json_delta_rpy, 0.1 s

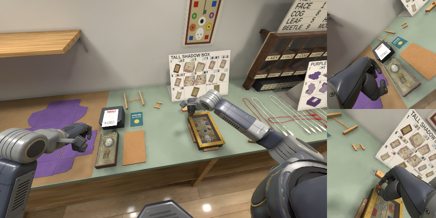R 559 -243 64, 1 1 -100, 100 -1 1, 2, tips 15 36 124, 16 60 126, 7 45 62, -11 42 56, -22 42 51. L 408 250 143, 0 0 -100, -99 15 0, 9, tips 18 -30 107, 18 -64 108, 7 -44 74, -10 -40 66, -22 -39 59. Base. Camera 111 -13 618, 67 -11 -74, -17 -99 0

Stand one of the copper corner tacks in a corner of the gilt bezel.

{"right": {"grip": 0.05, "thumb": {"thumb_x": 0.0, "thumb_y": -1.6, "thumb_z": 0.2}, "index": {"index_x": -0.1, "index_y": 2.4, "index_z": 0.2}}}
